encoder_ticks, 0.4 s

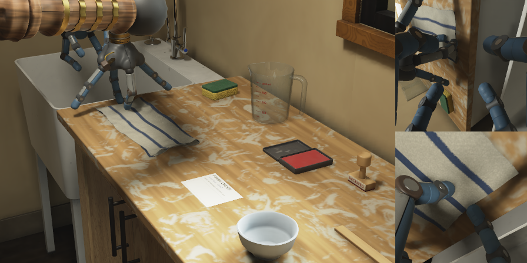R joints -14 80 -97 67 83 -80 -9, 595 303 920, 0 -1 -100, -4 100 -1, 31, tips 0 -25 179, 146 0 158, 0 25 179, -145 0 159. L joints 12 100 129 85 -105 -105 -134, 564 482 1006, 0 -79 -62, -71 44 -56, 85, tips 0 52 178, 52 0 179, 0 -52 179, -52 0 179. Torso joints 394. Camera -23 -1371 1635, 41 81 -42, 89 -46 -1
1888,2956,942,2814,2991,1140,1941,31,0,-25,179,146,0,158,0,25,179,-145,0,159,2186,3188,3516,3017,852,856,527,85,0,52,178,52,0,179,0,-52,179,-52,0,179,394

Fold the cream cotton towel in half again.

1887,2952,940,2811,2988,1146,1939,32,0,-25,179,146,0,157,0,25,179,-146,0,158,2186,3187,3516,3015,853,856,530,85,0,52,178,53,0,179,0,-52,179,-52,0,179,394
